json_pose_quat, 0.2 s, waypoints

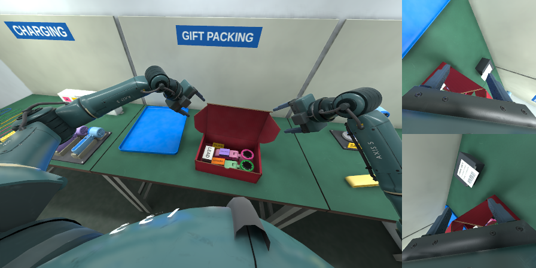R 579 -180 1028, 55 37 -75, -46 -61 -64, 85. L 580 174 1027, 55 -37 -75, 46 -61 64, 85. Base. Camera 108 21 1352, 69 18 -71, 26 -97 0
{"right": {"position": [0.579, -0.180, 1.028], "rotation": [0.292, -0.874, 0.333, -0.203], "gripper": 0.085}, "left": {"position": [0.580, 0.174, 1.027], "rotation": [0.290, 0.874, 0.333, 0.203], "gripper": 0.085}, "base": [0.000, 0.000, 0.000]}

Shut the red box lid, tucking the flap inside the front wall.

{"right": {"position": [0.590, -0.167, 1.024], "rotation": [0.316, -0.844, 0.396, -0.177]}, "left": {"position": [0.590, 0.162, 1.023], "rotation": [0.315, 0.844, 0.396, 0.177]}}
